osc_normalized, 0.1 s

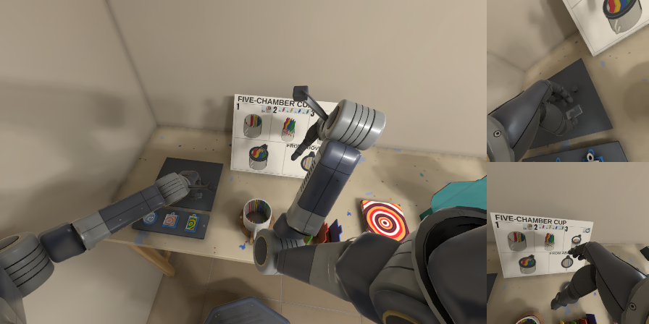R 456 -282 1096, 27 25 -93, 64 -77 -2, 96, tips 15 -12 123, 21 106 124, 4 106 125, -13 107 122, -28 104 102. L 543 49 835, 0 0 -100, -97 23 0, 31, tips 15 -25 124, 24 -71 125, 6 -71 125, -10 -40 65, -21 -39 59. Base. Camera 107 -19 1516, 61 -16 -78, -25 -97 0

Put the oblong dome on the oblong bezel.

[0.000, 0.000, 0.000, 0.000, 0.000, 0.000, -1.00, 0.000, 0.000, 0.000, 0.000, 0.000, 0.000, 0.000, 0.000, 0.000, 0.000, 0.000, 0.000, 0.000, 0.000, 0.000, 0.000, -0.004, -0.018, 0.000, 0.000, 0.000, 0.42, -0.006, 0.019, 0.004, -0.002, -0.007, 0.006, 0.000, 0.000, 0.000, 0.000, 0.000, 0.011, -0.001, 0.000, 0.011, 0.000, 0.000, 0.000]
